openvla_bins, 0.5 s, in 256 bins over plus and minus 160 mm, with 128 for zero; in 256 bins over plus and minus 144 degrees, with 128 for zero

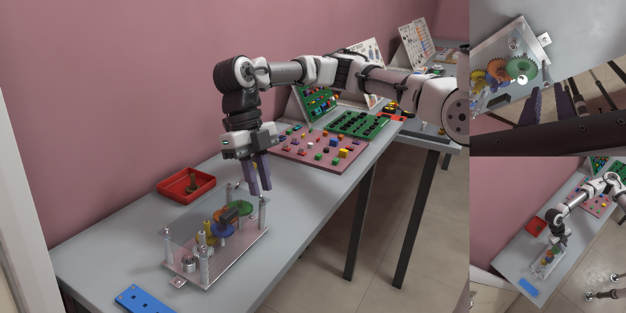R 51 61 713, 23 96 15, 78 -28 57, 22. Base. Camera 1275, 1 -90 -44

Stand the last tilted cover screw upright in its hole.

127 135 132 128 125 127 43 128 128 128
